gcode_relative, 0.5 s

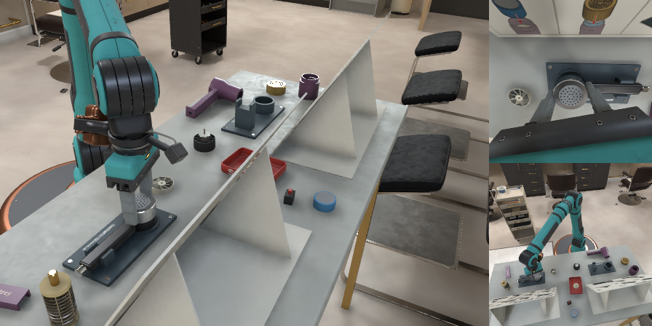R 442 -535 47, 0 0 -100, -1 -100 0, 57. Camera 726 -1110 537, -14 83 -54, 98 19 4

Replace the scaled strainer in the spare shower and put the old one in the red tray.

G91 G1 X0.2 Y-0.1 Z-0.3 A0.2 B0.4 C-30.7 S47.1
